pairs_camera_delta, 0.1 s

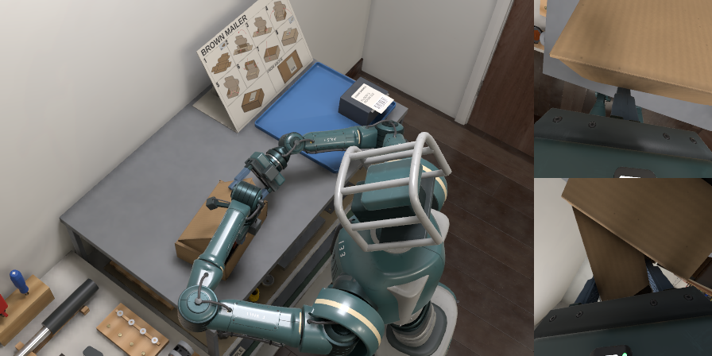R -69 50 1882, -66 70 -25, 60 70 39, 69. L -70 160 1803, -10 56 82, 47 -70 53, 0. Base. Camera 1666, 2 -60 -80

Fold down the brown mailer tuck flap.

R: position x=+1 y=+1 z=+0 rotation rx=+0.3 ry=-0.3 rz=-0.3 grip=-7 | L: position x=-2 y=+12 z=+16 rotation rx=+0.2 ry=+0.1 rz=+0.0 | base forward=+0 left=+0 turn_left=+0.0
